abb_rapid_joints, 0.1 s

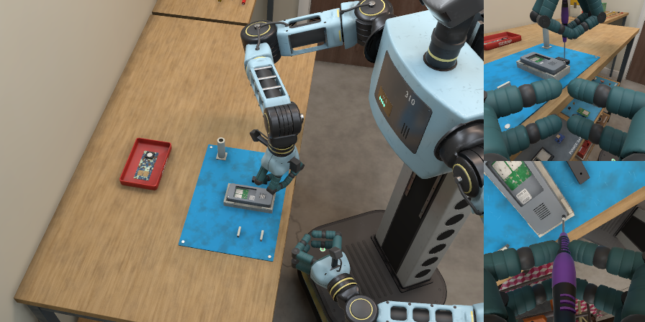R joints 76 22 -79 108 -99 99 57, 385 -10 83, -2 2 -100, -89 -46 1, 3, tips 18 -10 107, 19 9 108, -19 5 109, -19 -4 109. L joints -8 63 -18 112 145 -55 -10, 375 142 76, 11 -99 -12, -99 -11 0, 3, tips 19 10 109, 19 -10 109, -19 -10 109, -19 10 109. Torso joints 653. Base. Camera 707 680 1135, -19 -59 -79, -95 31 0
T_ROB_R: MoveAbsJ [76.0,21.7,-78.8,107.9,-99.4,98.6,57.1], vmax, fine, tool0;
T_ROB_R: g_MoveTo 2.9;
T_ROB_R: Set_thumb [18.2,-9.8,107.3];
T_ROB_R: Set_index [18.6,9.3,107.6];
T_ROB_R: Set_middle [-18.6,4.9,108.7];
T_ROB_R: Set_ring [-18.6,-4.4,108.9];
T_ROB_L: MoveAbsJ [-8.3,63.0,-17.9,111.8,144.8,-54.8,-10.5], vmax, fine, tool0;
T_ROB_L: g_MoveTo 3.4;
T_ROB_L: Set_thumb [18.6,10.0,109.4];
T_ROB_L: Set_index [18.6,-9.6,108.7];
T_ROB_L: Set_middle [-18.6,-9.7,108.9];
T_ROB_L: Set_ring [-18.6,10.2,108.8];
Set_torso [652.9];
Set_base [0.0,0.0,0.0];

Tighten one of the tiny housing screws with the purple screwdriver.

T_ROB_R: MoveAbsJ [75.9,21.8,-78.9,107.9,-99.6,98.5,57.0], vmax, fine, tool0;
T_ROB_R: g_MoveTo 0.0;
T_ROB_R: Set_thumb [17.7,0.2,99.6];
T_ROB_R: Set_index [26.6,-5.7,93.7];
T_ROB_R: Set_middle [-18.6,-13.1,92.2];
T_ROB_R: Set_ring [-18.6,13.6,91.6];
T_ROB_L: g_MoveTo 3.3;
T_ROB_L: Set_thumb [18.6,9.7,108.9];
T_ROB_L: Set_index [18.6,-9.8,108.9];
T_ROB_L: Set_middle [-18.6,-9.8,108.5];
T_ROB_L: Set_ring [-18.6,9.6,108.6];
